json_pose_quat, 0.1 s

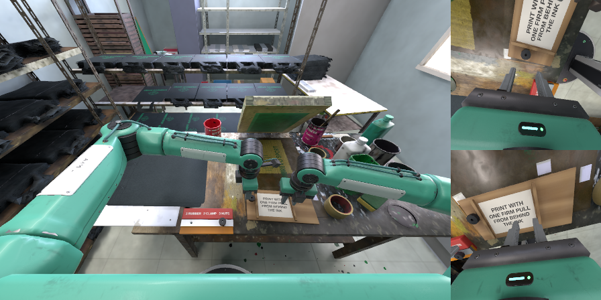R 408 -249 67, 0 0 -100, -13 -99 0, 30. L 440 -87 94, 0 -5 -100, -100 0 0, 44. Base. Head 0 45. Camera 137 -2 625, 71 0 -71, 0 -100 0
{"right": {"position": [0.408, -0.249, 0.067], "rotation": [0.000, -0.998, 0.065, 0.002], "gripper": 0.030}, "left": {"position": [0.440, -0.087, 0.094], "rotation": [0.019, 0.708, -0.706, 0.016], "gripper": 0.044}, "base": [0.000, 0.000, 0.000], "head": [-0.001, 0.784]}

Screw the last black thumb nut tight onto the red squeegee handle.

{"right": {"position": [0.415, -0.281, 0.067], "rotation": [-0.003, -0.999, 0.034, 0.002]}, "left": {"position": [0.444, -0.117, 0.089], "rotation": [0.003, 0.708, -0.706, 0.000]}}
